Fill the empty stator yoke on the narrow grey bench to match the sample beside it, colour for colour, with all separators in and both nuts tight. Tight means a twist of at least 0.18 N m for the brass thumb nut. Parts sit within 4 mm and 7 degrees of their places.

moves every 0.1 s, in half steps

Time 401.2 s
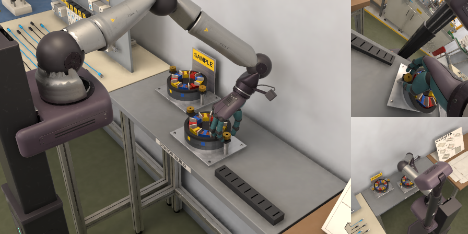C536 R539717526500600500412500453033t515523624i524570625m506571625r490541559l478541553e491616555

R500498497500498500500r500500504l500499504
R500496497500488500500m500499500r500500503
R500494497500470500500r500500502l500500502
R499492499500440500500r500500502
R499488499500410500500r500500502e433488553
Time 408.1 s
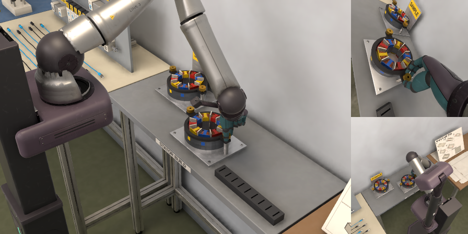C536 R540717526500600500531500595017t516529625i524563625m506560625r490542556l478542551e499596538

R500498500500644500500e447454541
R499498499499644499500
R499498499499644499500t500517495i499496499m500496498e418480579
R499498499499644499500
R499498499499644499500
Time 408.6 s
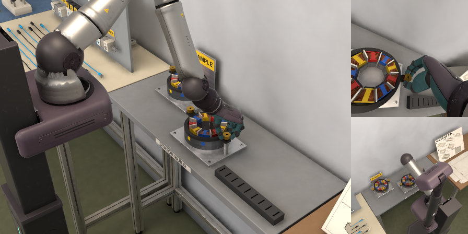C536 R540717526500600500598500518018t514528625i523562625m506560625r490543556l478542551e485589550

R499498499499644499500
R499498499499644499500
R500498500500644500500e403584593
R501498501500644500500e440594567
R501498501499644499500
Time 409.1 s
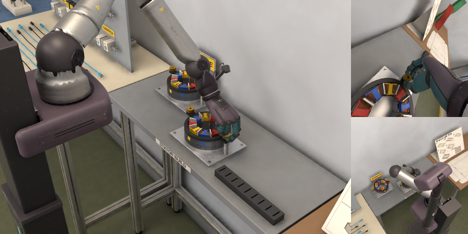C536 R539717526500600501562501422018t514528624i523562625m506560625r490543556l478542551e465600569

R501498501497644500500
R500498500497644500500
R501498499499644501500
R501498499499642501500
R503498497500636503500
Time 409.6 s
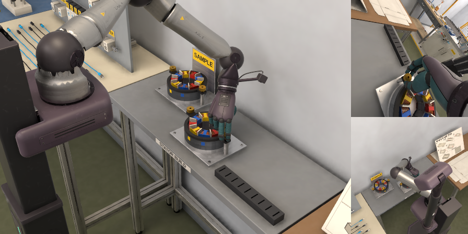C536 R539717526501600500460501408017t513530624i523562625m506562625r490543556l478542551e476615567

R501498496500622503500t504515496m500493498
R501498496500594503500
R501498496501564501500
R501498496501536501500
hold
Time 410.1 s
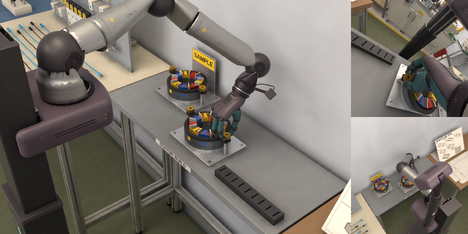C536 R539717526500600500413500450018t514529624i523563625m506561625r490543556l478542551e490617557

R501500496500504500500
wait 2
Rt502512497i500496499m500495498
Rt501504499i500499499m500498499
Rt500499500i500501500m500501500
Rt500497500i500503500m500503500
Rt500495500i500505500m500505500
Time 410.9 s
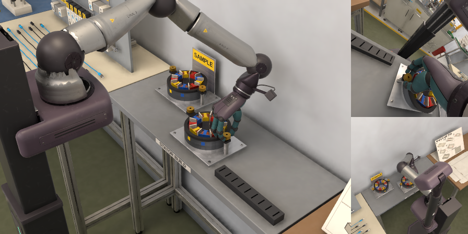C536 R539717526500600500411500454021t514527624i524564625m506563626r490543556l478542551e490618556

R500498497t501494500i500507501m500509500r500500503l500498504
Rt501496500i500504501m500507500r500499503l500499503
Rt501499500i500502500m500504500r500498507l501498506
R499498499500498500500r500499503l500500503
R499498499500486500500m500499500l500500503
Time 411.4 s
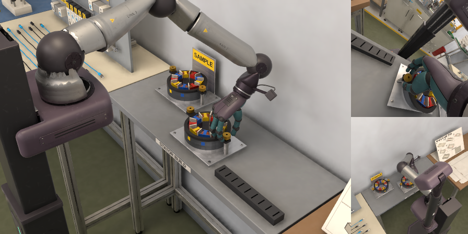C536 R540717526500600500412500453033t515523624i524570625m506571625r490541562l478540557e490618556

R499496499500470500500r500500502l500500502
R499492499500440500500
R500488497501410499500
R499486499501382499500r500500502l501500501
R499486499499366499500r500500502e394466564
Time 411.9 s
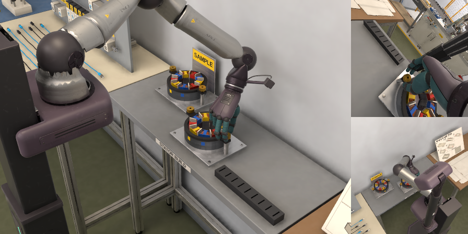C536 R540715526500600501452501413032t515523624i524570625m506570625r490541564l479540559e481614564

R499490499499358499500e394462555
R500492497499356499500r500499501l500499501
R500496497499354499500
R500496497499354499500
R499498499499354499500
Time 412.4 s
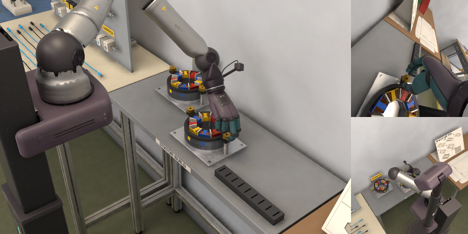C536 R540714526499600501544501410032t515523624i524570625m506570625r490540566l479539560e464603571

R499498499499354499500
R497498500500354497500e586414410
R497498500501354499500
R496498504504354498500e614450379
R496498504504354498500
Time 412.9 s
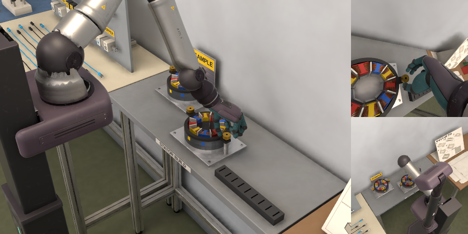C536 R540714525500600498600500496032t515523624i524570625m506570625r490540566l478539560e480586553

R495498503506354500500
R494498500504356501500e585506399
R497498497504356501500
R496498496501354501500
R495498493501354501500e548550468
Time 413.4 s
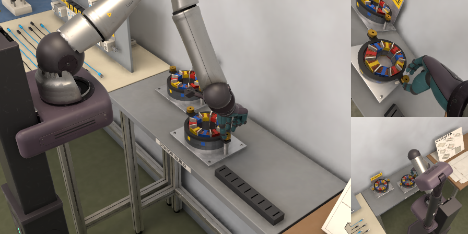C536 R540714527501600500541500591032t515523624i524570625m506570625r490540566l478539560e497587533

R495498493500354503500
R495500493500356503500
R497500495500356503500
R498500493499356501500
R498500496499354501500
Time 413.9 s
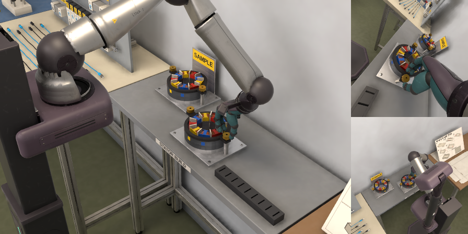C536 R539714526501600500448500585032t515523624i524570625m506570625r490540566l478539560e503600533

R498500496499354501500
R500500497499354501500
R500502497499356501500
R501506499499358501500
R500510500499364501500e447528576
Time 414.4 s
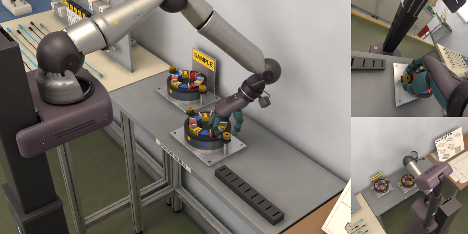C536 R539715526500600501401500484032t515523624i524570625m506570625r490540566l478539560e499609544

R500510500500376500500e431532589
R499508499499404499500e431536583
R500504497499434499500e441536565
R501502499499464499500
hold
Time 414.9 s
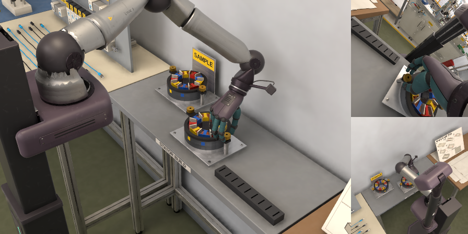C536 R539717526500600500426500433032t515523624i524570625m506570625r490540566l478539560e487615559

hold
R500500497500498500500
hold
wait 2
Rt500505500i500496500m500495500
hold
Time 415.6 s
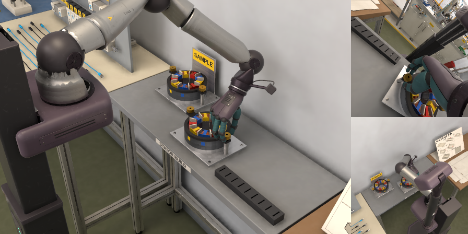C536 R540717526500600500427500432028t515525624i524568625m506568626r490540566l478539560e486615560

Rt500505500i500496500m500495500
Rt500505500i500496500m500495500
Rt500504500i500496500m500495500
Rt500499500i500496501m500499500
Rt500503499i500499500m500498499
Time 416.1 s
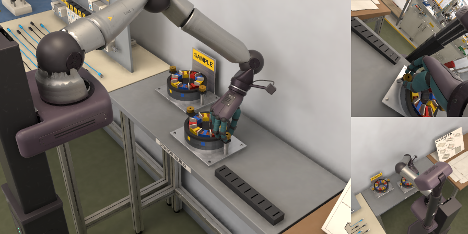C536 R540717526500600500427500432021t515528625i524564626m506564626r490540566l478539560e486615560

Rt501509498i499498499m500495498r500501499l500501498
Rt501514496i499496498m500493497r500500497l501500497
Rt501511497l501501497
R498498496500508500500r500500497l501501497
R498498496500520500500r500500497
R497498497500546500500r500500497l500500498
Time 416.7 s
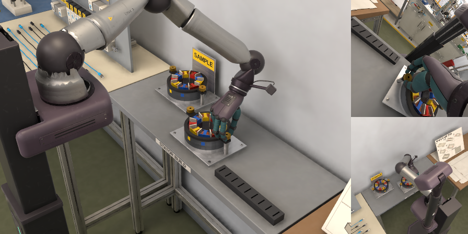C536 R540717526500600500425500434018t515530624i524564625m506563625r490540562l479540556e487616559

R499498499500576500500r500500497l500500498
R497498497500604500500
R497498497500626500500t501511497i499495499r500501497l500501498
R499498499501638501500t501513497l500501498
R499498499503644500500t502515496i499495498m499493498l500501498
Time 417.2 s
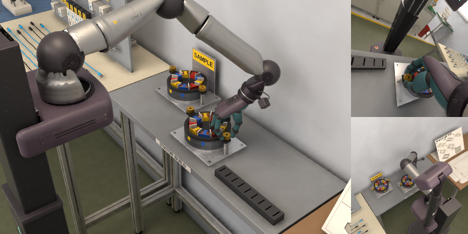C536 R539717526501600499400501505018t514530624i524563625m506563625r490541558l478541553e498615548

R499498499503644500500i499494498r499501499
R499498499503646500500l500501499
R499498501501646501500m500493497r500501499
R499498501501646501500r500502499
R499498501500644500500
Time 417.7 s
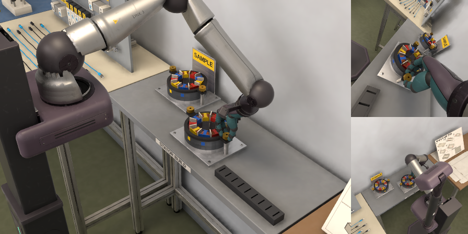C536 R540717526500600500457500590017t515530624i524563625m506562625r490542556l478542551e502606539

R500498500501644499500
R500498500501644499500
R500498500501644499500
R500498500500644500500e451446534
R499498501499644499500m500496499
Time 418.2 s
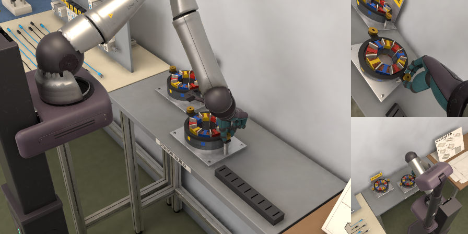C536 R540717526500600501559500581017t515529625i524562625m506560624r490543556l478542551e496593540

R497498500497644500500e423472571
R497498500499646499500
R499498499499646499500
R499500499499646499500
R500500500500644500500
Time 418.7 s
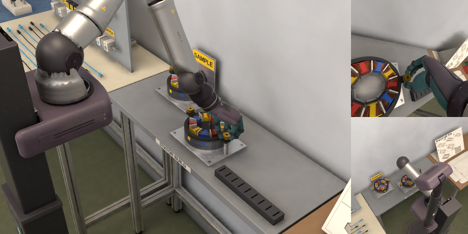C536 R540717526500600500599500486017t514529625i524562625m506560625r490543556l478542551e478590557

R499500501500644500500e399570595
R500500503500644500500
R500498503499644499500e462590552
R501498501497644500500
R501500501497644500500
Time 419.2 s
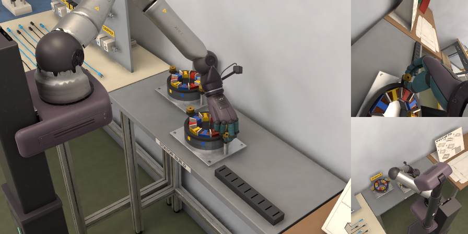C536 R539717526500600501534501406017t513529624i524562625m506560625r490543556l478542551e465605571

R501500499499644501500t505517496i499496499
R501500499499644501500
R501500499500640503500
R501500496500630503500
R501500496500608503500
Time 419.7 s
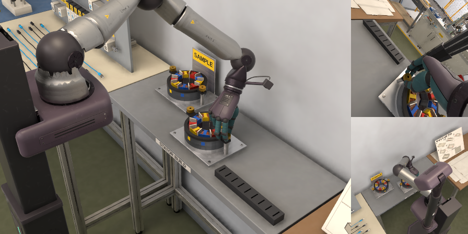C536 R539717526501600500435501424017t513531625i523563625m506562625r490543556l478542551e483616563

R501500496500580503500t505515495i499493498
R500500494501550501500
hold
hold
hold
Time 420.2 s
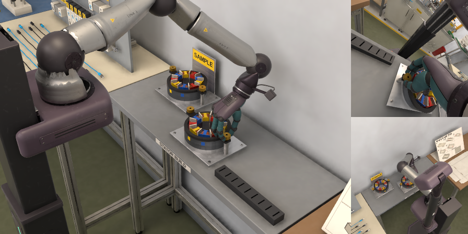C536 R539717527500600500411500454017t514530624i524563625m506561625r490543556l478542551e491617556

hold
Rt502508498i499497499m500498499
Rt499500500i500499500m500500501
Rt500498500i500502500m500502500
Rt500496500i500505500m500504500
Rt501494500i500508500m500509499r500499502l500499501
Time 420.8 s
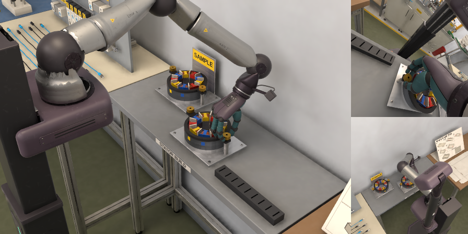C536 R539717526500600500411500454024t513526625i523566625m506564625r490543556l478542551e491617556

Rt502494500i500505500r500497503l501498505
R500498500500500500500t501497500r500499505l500499503
Rt501500500m500501500r500499503l501498505
R499498499500494500500r500500502l500499504
R500496497500480500500r500499505l501499504
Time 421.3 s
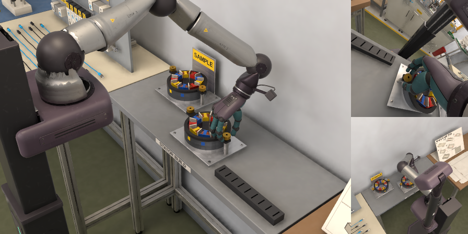C536 R539717526500600500412500452033t515523625i523570625m506570625r490541561l478539558e491617556

R500494497500454500500
R499490499500424500500r500500504e446492545
R499488499500396500500e420482560
R499486499500374500500r500500501
R499488499499362499500
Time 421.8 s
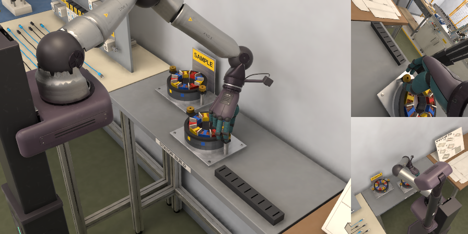C536 R540716526500600501451501413032t515523625i523570625m506570625r490540566l479539559e479614565

R499490499499356499500
R499494499499354499500
R499496499499354499500
R499498499499354499500
R497498497499354499500
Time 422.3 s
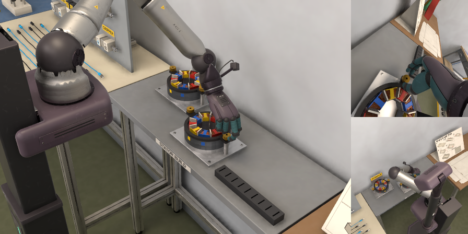C536 R540714526499600500562500422032t515523625i523570625m506570625r490540566l479539559e464601570

R497500497499354499500
R497500500501354499500e595424406
R497498503503354500500
R496498504503354500500
R495498503504356501500e604484387
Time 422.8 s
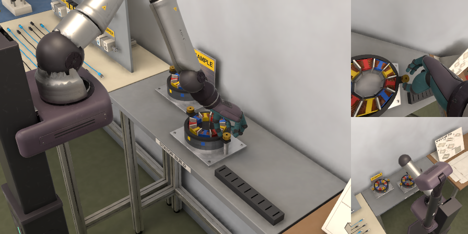C536 R540714526500600498598500518032t515523625i523570625m506570625r490540566l479539559e482586551

R494498500504356501500
R496498499504354501500e579520415
R496500496504354501500
R494500495503354503500
R495500493500356503500e544556475
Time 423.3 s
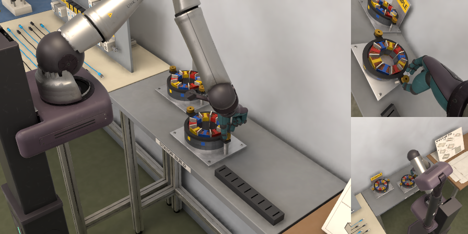C536 R540714527501600500540500591032t515523625i523570625m506570625r490540566l479539559e498590535

R495500493500356503500e534562493
R495500493500356503500
R497500495500354503500
R498500493499354501500
R500500494499354501500
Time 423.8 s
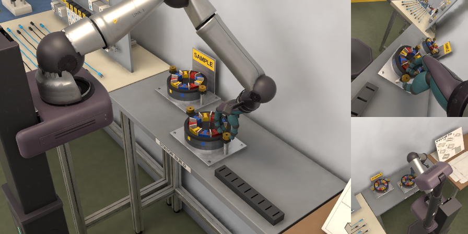C536 R539715526501600500430501572032t515523625i523570625m506570625r490540566l479539559e503602536

R500500497499356501500
R499502499499356501500
R500504500499356501500
R500508497499360501500
R501510499500368500500e440526578
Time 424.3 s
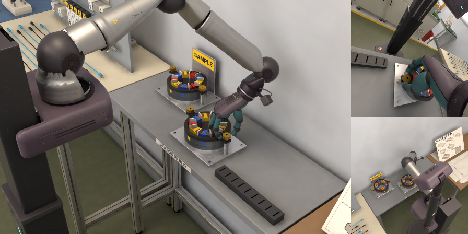C536 R539716526500600500403500475032t515523625i523570625m506570625r490540566l479539559e497611547

R501510499500390500500e435530579
R500506500499418499500e439528568
R499504499497448500500e454526548
hold
R500500497
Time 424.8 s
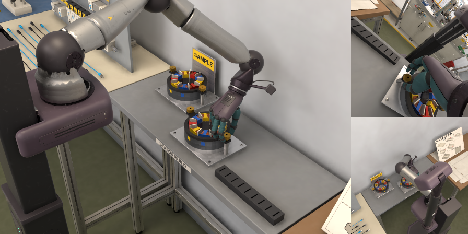C536 R539717526500600500426500433032t515523625i523570625m506570625r490540566l479539559e487615560

hold
hold
hold
Rt500506500i500496500m500496500
hold
Rt500506500i500496500m500496500
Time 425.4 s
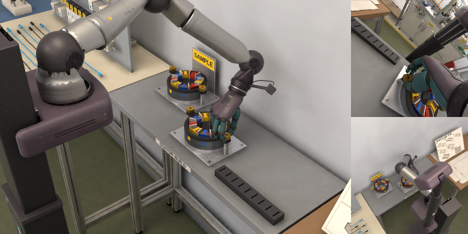C536 R539717526500600500426499432025t515527625i523567625m506567625r490540566l479539559e486616560

Rt500505500i500496500m500496500
Rt500500499i500496500m500496500
Ri500496500m500496500
Ri500501500m500495500
Rt500504500i500499500m501500500
Rt501510498i500497499m500499499r500500498l500500499
Rt501515496i499493498m500496497r500500497l500500497
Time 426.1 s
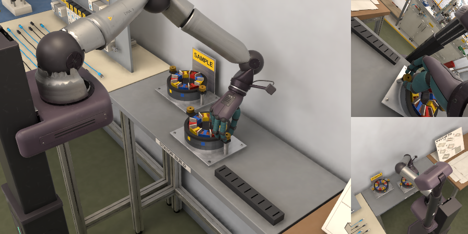C536 R539717526500600500426500432020t515529624i524564625m506563625r490540566l479539559e486616560

R500500497501506499500t501513497i499494499l501500497
R500500497501518499500t501509498i499496499r500500497
R497498497500544500500m500496499r500500497l501501498
R499500499500576500500l500500498
R500500497500606500500m500497499r500500497l500500498
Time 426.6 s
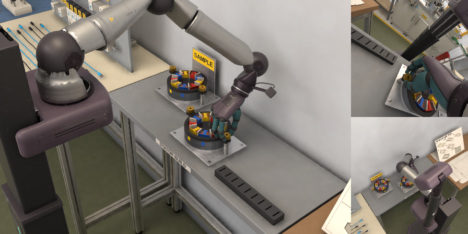C536 R539717526500600499413500450018t515530624i524563625m506562625r490540561l479540555e490616556

R500500497503626500500t501510498l500500498
R499500499503638500500t502511497i499494498m500496498r500501497l500501498
R499498499503644500500t502513496m500495498l500501498
R499498499501646501500t503513496r500501498
R499498499501646501500i499494498l500501499
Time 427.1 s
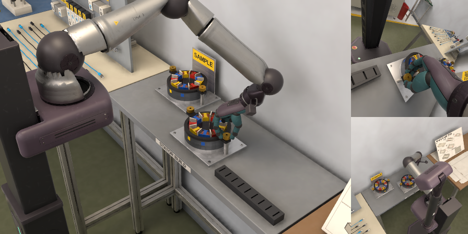C536 R540717526501600499407501536018t515530624i524563625m506563625r490541558l479540552e501613543

R499498499503644500500r499501499l500501499
R497498500501644499500
R499498501501644499500
R499498501500646500500r500501499
R500498500500646500500
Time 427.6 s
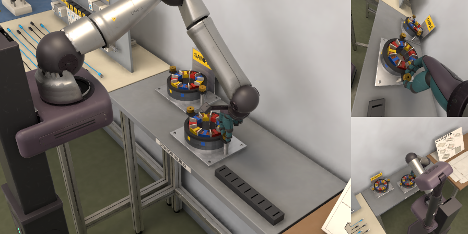C536 R540717526500600500499500600018t516530624i524563625m506562624r490542557l478542551e501601538

R500498500500644500500e462448522
R500498500501644499500
R500498500500644497500
R499498499499644499500e426470565
R499498499500644500500
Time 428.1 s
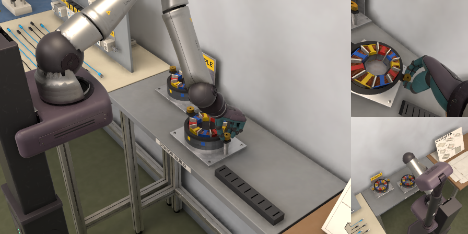C536 R540717526500600500588500548018t515528624i524562625m506560624r490542556l478542551e490590545

R497500500500644500500t502515496m500499500r500501500
R497500500499644499500
R499500501497644500500
R500498503500646500500e396572598
R500498503500646500500t504515496
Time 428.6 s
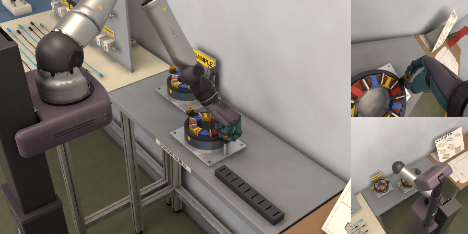C536 R539717526500600501584501446017t514529624i524562625m506560624r490543556l478542551e470595565

R500498503499644499500e458590553
R501500501497644500500
R501500501499644501500t505515496
R503498500499644501500t506515496m500498499
R503498500499644501500
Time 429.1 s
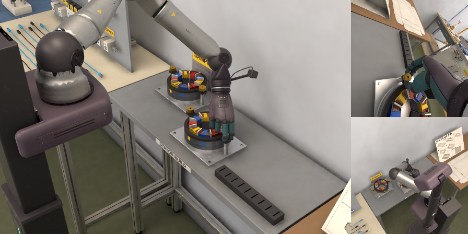C536 R539717526501600501491501400017t513530624i524562625m506561624r490543556l478542551e470611570

R503498497499638501500m500497499
R503498497500630503500
R501498496500608503500
R501498496501580501500
R501498496501550501500
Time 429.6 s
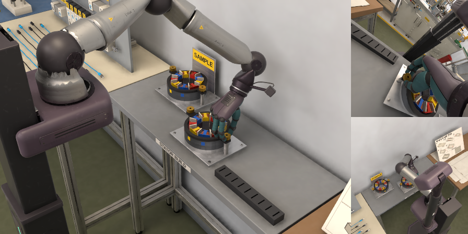C536 R539717527501600500420500440017t514530624i524563625m506562625r490543556l478542551e488617558

hold
Rt507513496i498493498m499496498
hold
hold
Rt503507498i500496499m500498499
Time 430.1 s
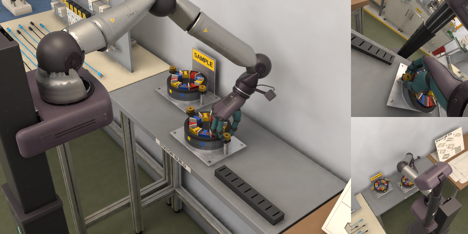C536 R539717527500600500411500454017t515530624i523563625m506561624r490543556l478542551e491617556

Rt499500500i501500500m501500500
Rt499498500i500502500m501503500
Rt500496500i500504500m500505500
R501500496t501495500i500506500m500507501r500499502l500499501
Rt501495500m500506501r500500504l501497503
Rt501497500r500499504l501498505
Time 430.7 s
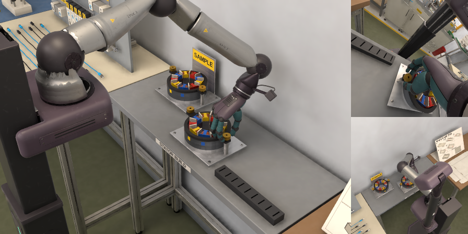C536 R540717526500600500411500454030t514524624i524569625m506569625r490542558l478540552e491617556

hold
R499498499500494500500r500497504l500500502
R499496499500482500500r500498505l500500502
R499494499500458500500
R499492499500428500500l500500502
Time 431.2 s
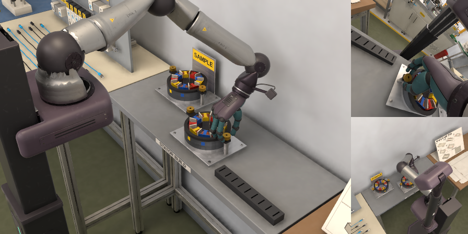C536 R540717526500600500415500448032t515523624i524570625m506570625r490540564l478539557e489617558

R499490499500398500500r500500501l500500502e425484556
R499488499499378499500e404476565
R499488499499366499500e397468561
R500490497499360499500
R500494497499358499500
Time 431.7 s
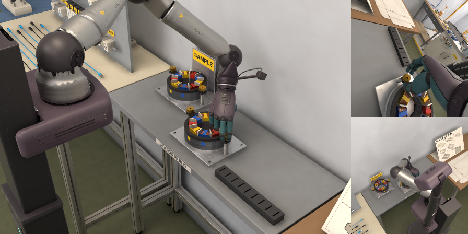C536 R540715526500600501478501403032t515523624i524570625m506570625r490540566l478539559e471610569

R499496499499358499500
R499498499499358499500
R499498499499358499500
R499498499499358499500
R499498499501358499500e587422412
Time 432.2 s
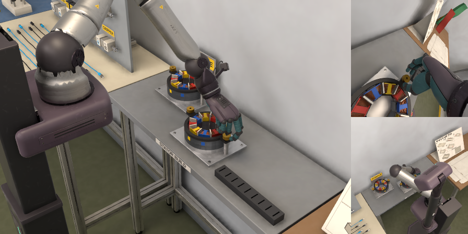C536 R540715526499600499580500440032t515523624i524570625m506570625r490540566l478539559e467595566

R497498500501358499500
R496500504503356500500
R496502504503356500500
R496504502504358501500e602500393
R496508499504364501500
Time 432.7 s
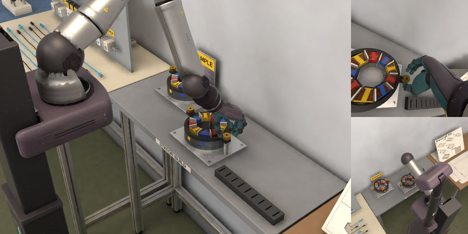C536 R540715526500600498595500531032t515523624i524570625m506570625r490540566l478539559e489587544

R494510497504372501500
R494510495503394503500
R495508493503422503500e535532473
R497504495501452501500e519524490
hold
